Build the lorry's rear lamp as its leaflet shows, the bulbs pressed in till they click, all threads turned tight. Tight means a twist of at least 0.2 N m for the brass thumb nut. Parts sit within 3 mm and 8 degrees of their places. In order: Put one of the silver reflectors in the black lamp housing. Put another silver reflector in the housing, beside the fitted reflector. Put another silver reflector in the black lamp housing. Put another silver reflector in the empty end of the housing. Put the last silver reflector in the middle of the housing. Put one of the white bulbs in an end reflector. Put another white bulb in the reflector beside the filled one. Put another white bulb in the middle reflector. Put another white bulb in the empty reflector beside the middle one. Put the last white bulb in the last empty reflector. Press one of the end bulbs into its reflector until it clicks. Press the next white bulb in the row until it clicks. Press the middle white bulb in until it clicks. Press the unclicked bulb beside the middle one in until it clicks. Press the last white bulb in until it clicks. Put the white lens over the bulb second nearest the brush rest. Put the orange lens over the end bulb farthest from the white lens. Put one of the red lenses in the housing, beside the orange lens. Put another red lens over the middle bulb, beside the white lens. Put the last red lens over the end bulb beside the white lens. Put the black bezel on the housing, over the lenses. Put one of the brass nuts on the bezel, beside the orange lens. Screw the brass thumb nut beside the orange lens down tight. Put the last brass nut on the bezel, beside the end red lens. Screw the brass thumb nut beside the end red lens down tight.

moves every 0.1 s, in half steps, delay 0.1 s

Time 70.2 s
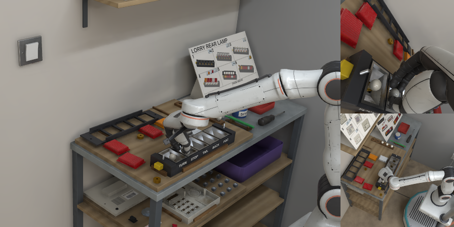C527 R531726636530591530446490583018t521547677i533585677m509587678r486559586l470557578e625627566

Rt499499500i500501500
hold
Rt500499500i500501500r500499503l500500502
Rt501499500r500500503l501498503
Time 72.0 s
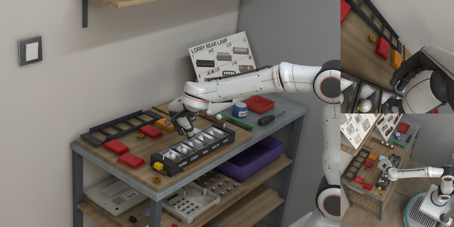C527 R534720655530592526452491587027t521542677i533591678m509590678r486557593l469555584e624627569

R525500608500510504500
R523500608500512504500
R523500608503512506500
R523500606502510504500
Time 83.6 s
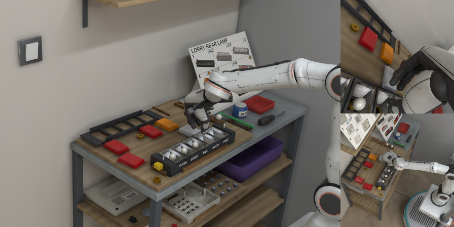C527 R547720669522595523447492585028t521542677i534591678m509591678r486557594l470555584e633626568

R528498604502494502500
R528498602504494502500
R528498604504494502500
R526498602502494502500
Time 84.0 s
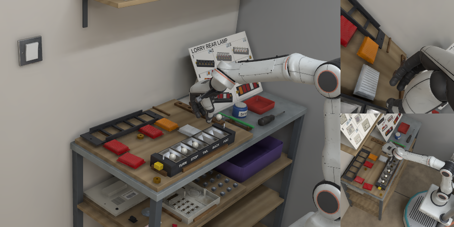C527 R553720692521595524444491582028t521542677i534591678m509591678r486557594l470555584e629628577

R528498604502494502500
R528500602504494502500
R525504588504494502500
R519512566
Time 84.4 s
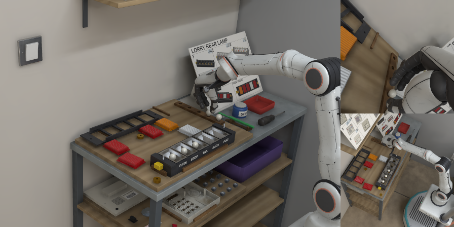C527 R558720714519595525440491580028t521542677i534591678m509591678r486557594l470555584e625632589

R512512539
R506506516
hold
hold
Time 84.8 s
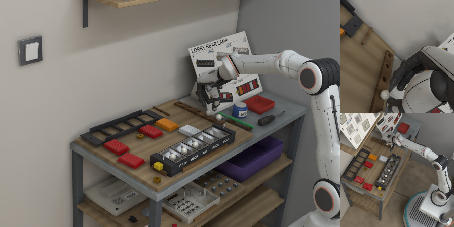C527 R560723721519595525440491579028t521542677i534591678m509591678r486557594l470555584e623635595

hold
R502500500
R500508500
R498524498502498500500
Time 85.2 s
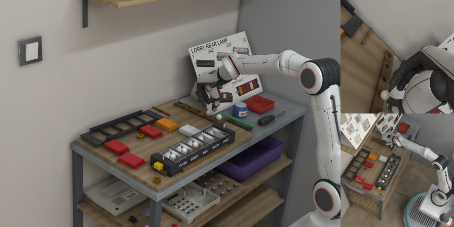C527 R560723721518595526440490579028t521542677i534591678m509591678r486557594l470555584e623634595

R498534496
R500532498
R502522498
R502510498
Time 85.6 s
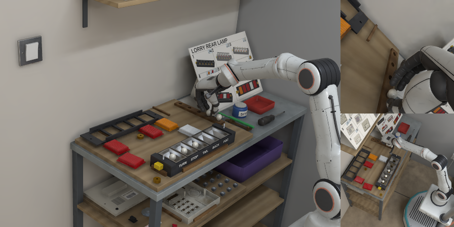C527 R560730721518595527439490578028t521542677i534591678m509591678r486557594l470555584e622635597

hold
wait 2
Rt500504500i500497500m500496500
Rt500510500i500492500m500491500
Rt501503500i500499500m500499500
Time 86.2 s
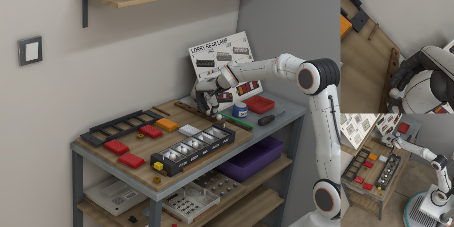C527 R560730721518595527439490578019t521546677i534587678m509587679r486557594l470555584e622636597

Rt501504499i499499500m499498499r500501497l500501498
Rr500500496l501501497
Rt500504499i500497500m500495499r500500496l501501496
Rt499503499i500497499r500501496l500501497
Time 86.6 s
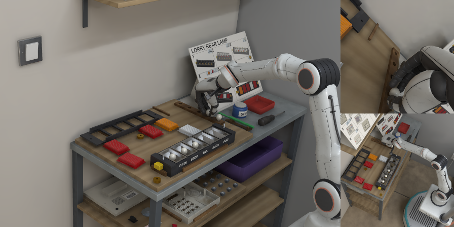C527 R560730721518595527439490578017t522548676i533586678m509587678r486557591l470556582e622636597

Rl500500498
Rt499504499r500501497l500500498
R502496500i500500501m500497499
R502484500
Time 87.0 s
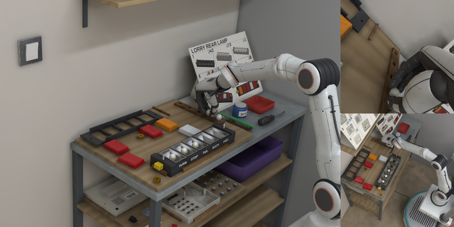C527 R560730721518595527439490578017t521547677i533585678m509586679r486558586l469557578e622636597

R502472498
R500462496
R499460486
R492464457500504500500
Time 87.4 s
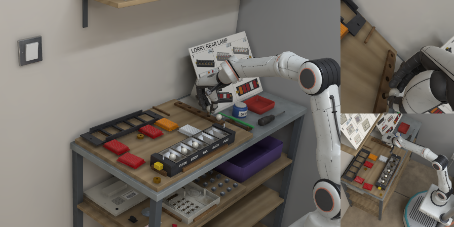C527 R559723720518595527439489578017t521548677i534585679m509586679r486558586l469557578e623634594

R484472423500506500500
R476476404500506500500
R476480400500506500500
R478482400498508498500
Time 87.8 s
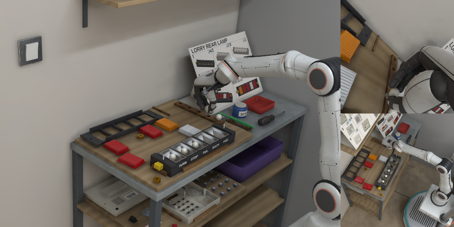C527 R556719704519594527442488581017t521548677i534585679m509586679r486558586l469557578e626630585

R481482409498508498500
R485486429
R489490447496504498500
R495496472
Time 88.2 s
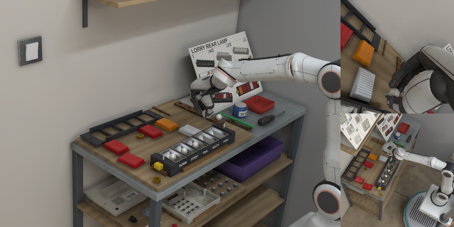C527 R551715686520594526446488583017t521548677i533585679m509586679r486558586l469557578e631627573

R499500492498500500500
hold
R502498500498500500500
hold
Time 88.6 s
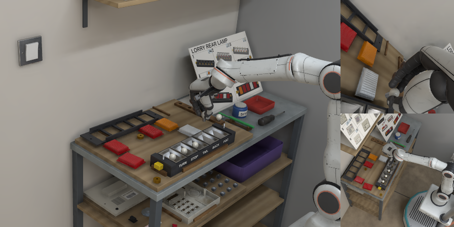C527 R551715685520595526446489583017t521548677i533585679m509586679r486558586l469557578e631627573

hold
R504500480i500499499
R506502457502498502500
R506502437502496504500
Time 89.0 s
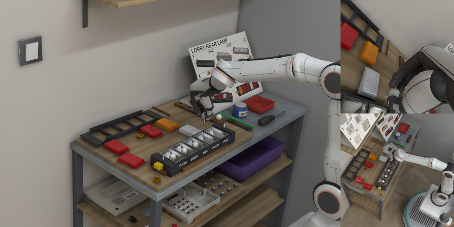C527 R551715682520595525446489583016t521548677i534585678m509586679r486558586l469557578e631626573

R505502429500496504500
R505504425500496502500
R505508429500496502500
R504522443500496502500
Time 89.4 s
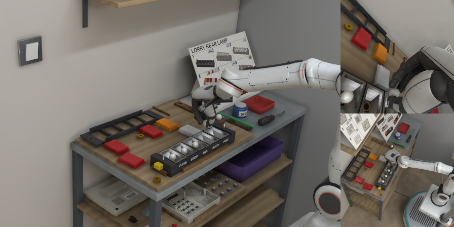C527 R552716665516595528443486581016t521548677i534585678m509586679r486558586l469557578e641625562

R504534463
R502540482
R501534494
R502522498
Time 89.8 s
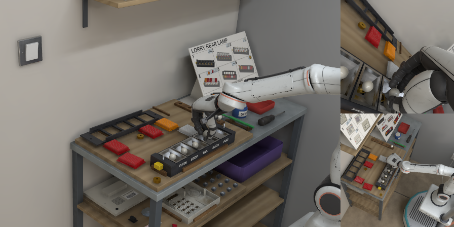C527 R552724660516595528443485581016t521548677i534585678m509586679r486558586l469557578e642625562

R500510500
R500504500
R502502500
R502502500
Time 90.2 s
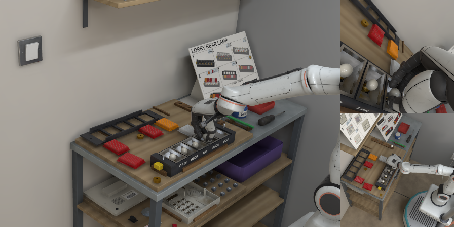C527 R552726660516595528443486581016t521548677i534585678m509586679r486558586l469557578e641625562

R502502500
R502504500
R502506500
hold
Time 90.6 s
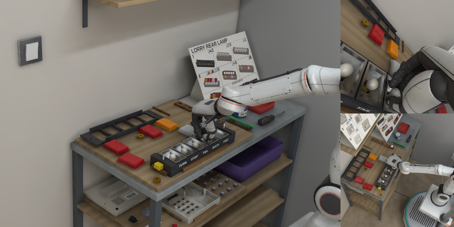C527 R552726660516595528443486581016t521548677i534584678m509586678r486558586l469557578e641625562

hold
hold
R502486500
R502474500
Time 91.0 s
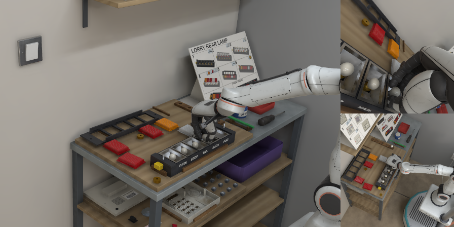C527 R552727660516595528443486581015t521548676i534584678m509585678r486558586l469557578e641625563

R502468500
R501468506
R499470530
R499474554
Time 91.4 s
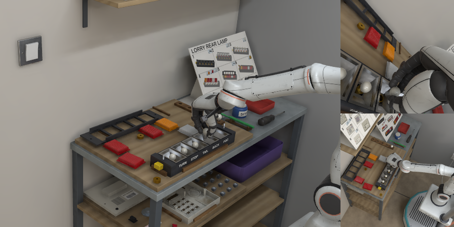C527 R552720661516595528442486581015t521548676i534584678m509585678r486558586l469557578e643625561

R499480572
R498486579502500502500
R498490564
R499492546
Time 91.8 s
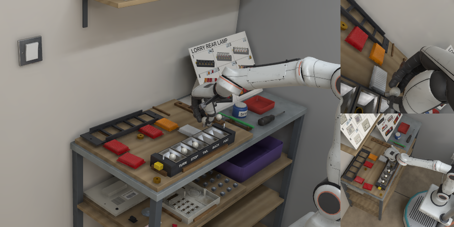C527 R551717677516595527443486581015t521548676i534584678m509585678r486558586l469557578e637625567

R500494524
hold
R502498500
hold
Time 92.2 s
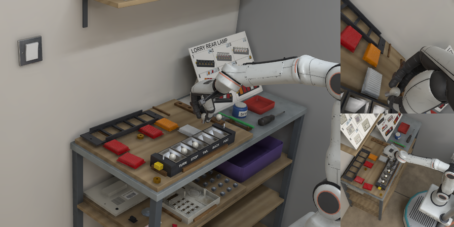C527 R551716681515595528443485581015t521548676i534584678m509585678r486558586l469557578e634626570

R501498494502498500500
R505500473504492500500
R507502449508486497500
R509504429510482497500
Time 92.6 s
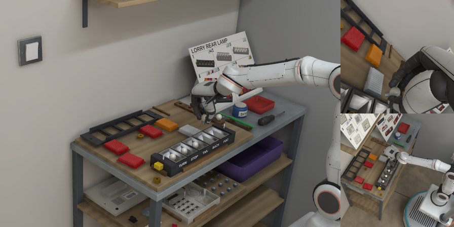C527 R552716678515594531439484578015t521548676i534584678m509585678r486558586l469557578e636625568

R508508419510478497500
R509520431508480497500
R507534449506486497500
R503544472502492500500
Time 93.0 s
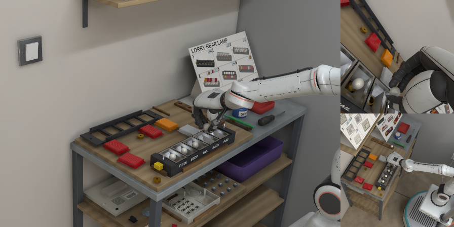C527 R553719663511591541428479566015t521548676i534584678m509585678r486558586l469557578e646625558

R501542490
R502528498
R502512500
R502504500
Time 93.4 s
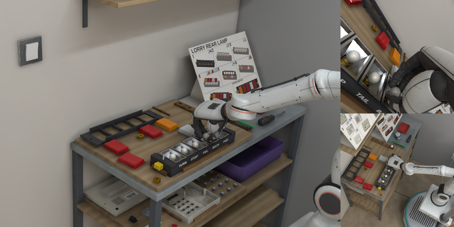C527 R553726661511591541427479565015t521548676i534584678m509585678r486558586l469557578e646625559

hold
R502502502
R502502502
R500504500
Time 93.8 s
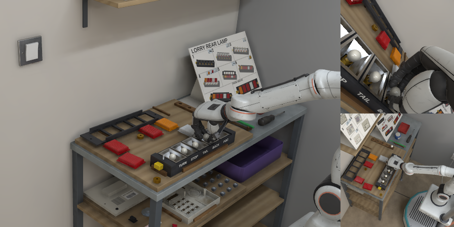C527 R553727661511591541427479565015t521548676i534584678m509585678r486558586l469557578e645625559

hold
R502502500
R502500500
hold
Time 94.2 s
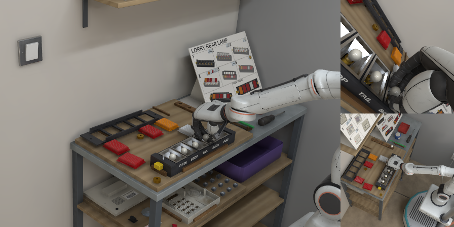C527 R553728661511591541427479565014t521549676i534585678m509584678r486558586l469557578e645625559

hold
Rt501501500
Rt500501500m500499500
Rt500499500i500501500m500501500
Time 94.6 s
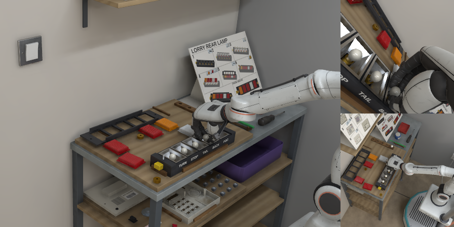C527 R553728661511591541427479565015t521548676i534585678m509584678r486558586l469557578e645625559

Rt500498500i500502500m500502500
Rt500497500i500503500m500503500
hold
hold
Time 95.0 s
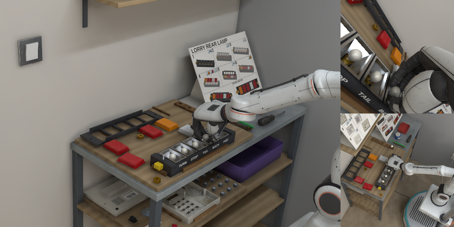C527 R553727661511591541427479565018t521548676i534587678m509587678r486558586l469557578e645625559

Rt500497500
hold
Rt500496501
hold
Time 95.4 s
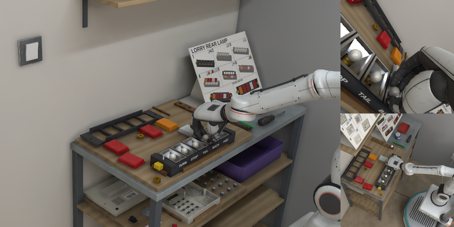C527 R553728661511591541427479565019t521548676i534588678m509587678r486558586l469557578e645625559

Rt500495501
hold
Rt500492501i500502500m500503500
Rt500491501
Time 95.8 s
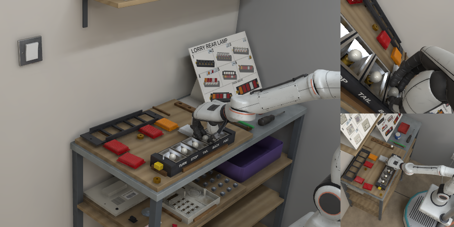C527 R553727661511591541427479565020t521547676i534588678m509588678r486558586l469557578e645625559

Rt500491501m500502500
Rt500491501
Rt500490501i500502500
Rt500490502
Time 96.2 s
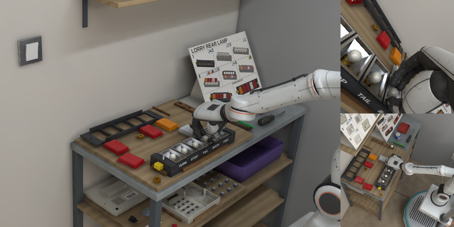C527 R553727661511591541427479565023t520545675i534589678m509590678r486558586l469557578e645625559

Rt500490502
Rt500489502
Ri501503501
R504496498t500489502
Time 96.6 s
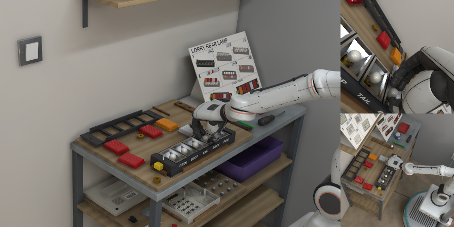C527 R552727661511591541427479565023t520545675i533589677m509590678r486558586l469557578e645625559

R504476500t500488502i501504501
R505458508
R514454535i500501500
R520464564496500500500t500503500i499499500m500501500r500500502l500500501
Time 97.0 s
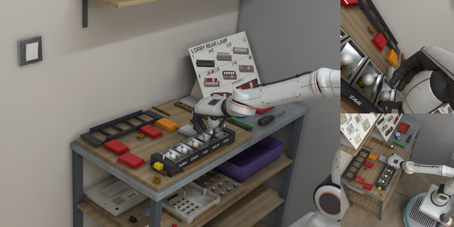C527 R553721662511591541427479565036t520534677i534592678m509590678r486558586l469557578e647625558

R527478586494500499500t501508500i499498500r500500503l500500502
R529492594494500499500r500498504l500500502
R532496595494500499500r500499504l500500502
R533496593496500498500l501500502
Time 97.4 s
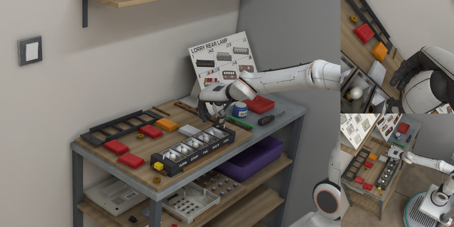C527 R560718683512593535427484566028t521541677i533590678m509591678r486556591l469557580e640625566

R534496595496500498500r500500503l501500502
R534496595496500498500r500500502l501500502
R533498593496500500500t500501499l500499502
R531504585498500500500
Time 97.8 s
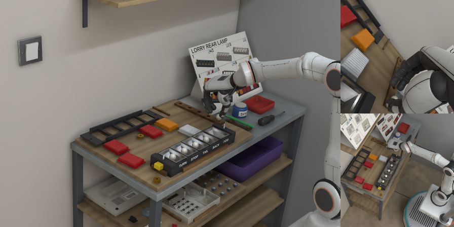C527 R566718701513594531426488566028t521541677i533590678m509591678r486557593l470557583e635626575

R522520560500500500500l500499501
R514528535500500500500l501500501
R507520513l501500501
hold
